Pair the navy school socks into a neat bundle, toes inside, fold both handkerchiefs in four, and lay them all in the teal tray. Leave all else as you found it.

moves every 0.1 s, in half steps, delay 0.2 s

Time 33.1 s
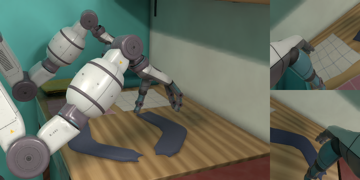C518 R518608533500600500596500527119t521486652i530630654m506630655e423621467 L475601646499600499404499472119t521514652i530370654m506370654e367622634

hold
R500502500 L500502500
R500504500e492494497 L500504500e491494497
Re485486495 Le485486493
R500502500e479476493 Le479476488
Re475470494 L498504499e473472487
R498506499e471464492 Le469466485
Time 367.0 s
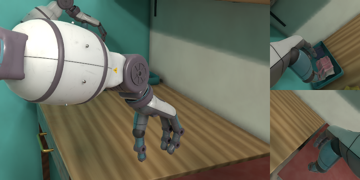C518 R512604447500600500579500562062t521517654i530599655m506599654e415516353 L445579682508599509406510466060t521482653i530402655m506402655e335592626

done
